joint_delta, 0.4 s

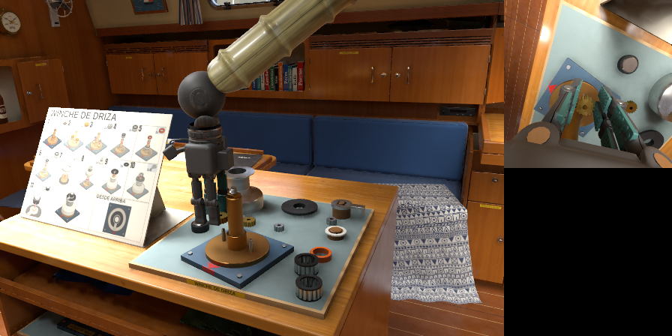R joints 120 8 29 75 -36 -55 22, 896 -84 98, 0 0 -100, 16 -99 0, 31. Torso joints 667. Base. Camera 446 522 435, 48 -82 -32, -87 -49 -5

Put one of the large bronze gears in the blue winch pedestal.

R488501500505490513507495 B500500500
